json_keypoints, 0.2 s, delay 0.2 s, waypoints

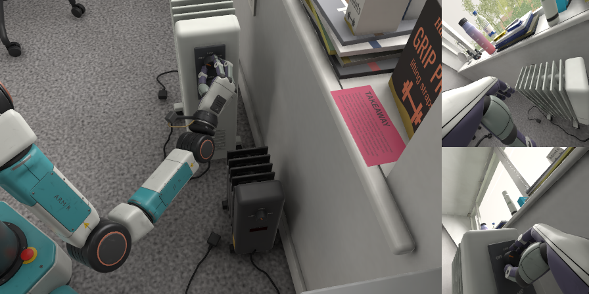R 656 -277 556, 71 70 0, 54 -54 64, 27, tips 15 26 122, 24 67 123, 6 68 123, -9 32 78, -18 32 70. L 624 -34 787, 0 0 -100, -100 0 0, 93, tips 15 10 122, 21 -103 119, 4 -105 123, -13 -106 119, -28 -102 98. Camera 44 -744 1275, 47 34 -82, 58 -82 -1
{"right": {"points": [570.5, -361.5, 555.6, 643.1, -264.3, 540.5, 668.4, -289.8, 570.7], "thumb": [14.9, 25.7, 122.2], "index": [23.7, 67.0, 123.2], "middle": [6.2, 68.1, 123.3], "ring": [-8.5, 31.7, 78.4], "little": [-18.1, 32.4, 70.2]}, "left": {"points": [623.9, -33.3, 906.8, 567.2, -33.6, 786.9, 680.3, -33.4, 786.7], "thumb": [15.0, 9.7, 122.0], "index": [21.2, -103.4, 119.0], "middle": [4.0, -105.0, 122.9], "ring": [-12.5, -105.6, 119.4], "little": [-28.4, -101.6, 98.4]}}

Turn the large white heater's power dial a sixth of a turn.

{"right": {"points": [569.4, -361.5, 556.1, 645.9, -268.2, 545.8, 663.1, -285.5, 566.3], "thumb": [15.4, 30.5, 120.2], "index": [23.2, 61.0, 122.7], "middle": [6.2, 61.0, 121.8], "ring": [-8.5, 31.7, 77.3], "little": [-17.8, 32.7, 70.8]}, "left": {"points": [623.5, -32.6, 905.9, 566.8, -32.7, 786.0, 679.9, -32.6, 785.9]}}
